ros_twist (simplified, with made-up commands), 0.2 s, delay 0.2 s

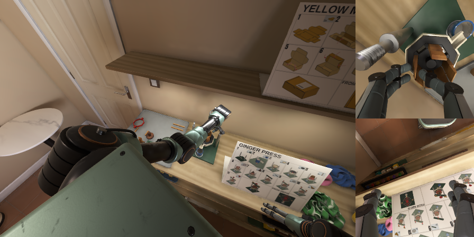R 421 -271 1035, 25 0 -97, 0 100 0, 126, tips 0 -75 146, 12 74 147, -12 74 147. L 649 213 1012, 15 16 -98, -89 46 -6, 14, tips 0 16 145, 12 -15 147, -12 -15 146. Base. Head 41 48. Camera 114 52 1705, 50 44 -74, 66 -75 0

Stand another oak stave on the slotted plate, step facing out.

right_twist: {linear: {x: 0.000, y: 0.000, z: 0.000}, angular: {x: 0.00, y: 0.00, z: 0.00}}
right_gripper: {position: 0.126}
right_thumb: {thumb_x: 0.000, thumb_y: 0.000, thumb_z: 0.000}
right_index: {index_x: 0.000, index_y: 0.000, index_z: 0.000}
right_middle: {middle_x: 0.000, middle_y: 0.000, middle_z: 0.000}
left_twist: {linear: {x: -0.070, y: 0.036, z: 0.065}, angular: {x: -0.06, y: 0.03, z: -0.36}}
left_gripper: {position: 0.019}
left_thumb: {thumb_x: 0.000, thumb_y: 0.000, thumb_z: 0.000}
left_index: {index_x: 0.000, index_y: 0.000, index_z: 0.000}
left_middle: {middle_x: 0.000, middle_y: 0.000, middle_z: 0.000}
cmd_vel: {linear: {x: 0.000, y: 0.000}, angular: {z: 0.00}}
head: {pan: 0.00, tilt: 0.00}
